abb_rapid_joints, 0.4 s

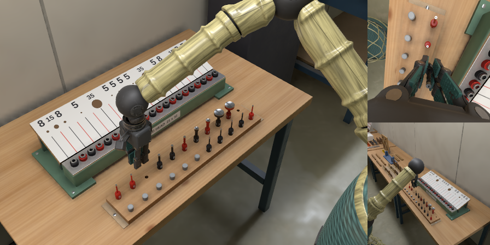R joints 128 16 46 97 -51 -59 -20, 748 1 110, 0 1 -100, 97 -24 0, 13. Torso joints 520. Base. Camera 220 600 1043, 37 -61 -70, -85 -53 0
MoveAbsJ [128.3,15.7,45.5,97.2,-51.4,-59.5,-20.3], vmax, fine, tool0;
g_MoveTo 13.3;
Set_torso [520.1];
Set_base [0.0,0.0,0.0];

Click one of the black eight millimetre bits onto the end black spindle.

MoveAbsJ [124.6,9.9,49.0,80.9,-47.4,-67.8,-26.5], vmax, fine, tool0;
g_MoveTo 0.0;
Set_torso [519.2];
